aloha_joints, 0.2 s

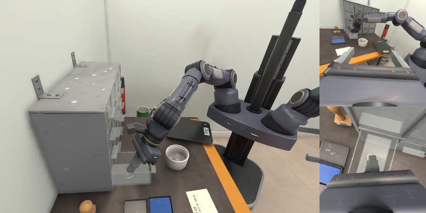R joints 1 72 13 33 -55 54 45, 790 -231 784, 48 -22 -85, -42 -91 0, 0. L joints 20 27 -3 96 59 82 60, 488 183 966, 19 -96 -21, -97 -22 13, 110. Torso joints 389. Camera 1051 51 1256, -70 -50 -50, -62 78 8
[0.349, 0.465, -0.055, 1.668, 1.033, 1.429, 1.052, 1.00, 0.012, 1.259, 0.222, 0.575, -0.964, 0.947, 0.784, 0.00, 0.389]

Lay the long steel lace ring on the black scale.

[0.349, 0.465, -0.055, 1.668, 1.033, 1.429, 1.051, 1.00, 0.008, 1.314, 0.253, 0.453, -0.933, 1.008, 0.695, 0.22, 0.389]
